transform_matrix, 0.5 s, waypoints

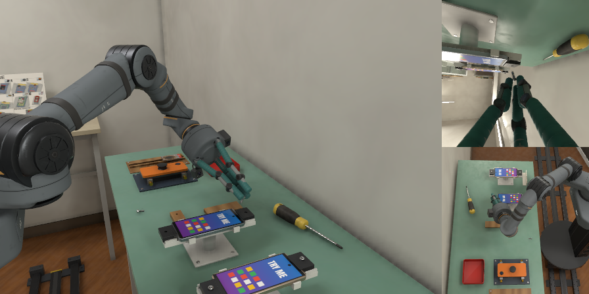R 598 -53 964, 17 -88 -43, 63 44 -64, 11. Base. Camera 241 -630 1307, 44 84 -33, 88 -47 -2
matrix: -0.760 0.627 0.173 0.598 0.159 0.438 -0.885 -0.053 -0.630 -0.645 -0.432 0.964; gripper: 0.011
base: 0.000 0.000 0.000

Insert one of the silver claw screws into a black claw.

matrix: -0.519 0.836 0.179 0.595 0.146 0.293 -0.945 -0.067 -0.842 -0.464 -0.274 0.960; gripper: 0.008
